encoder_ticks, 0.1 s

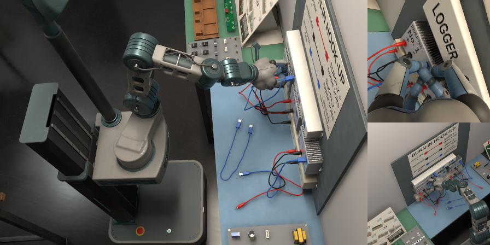R joints -72 84 8 112 -29 11 64, 635 206 258, 75 32 -58, 48 -87 13, 0, tips 0 -19 156, 0 0 146, 0 -17 132, -11 0 153. Torso joints 528. Base. Camera 469 -579 1377, -15 48 -87, 99 3 -16
1234,3001,2136,3320,1722,2169,2775,0,0,-19,156,0,0,146,0,-17,132,-11,0,153,528,0,0,2048

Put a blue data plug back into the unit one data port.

1225,2995,2150,3325,1741,2122,2768,0,0,10,138,-18,0,131,0,-12,139,21,0,126,528,0,0,2048
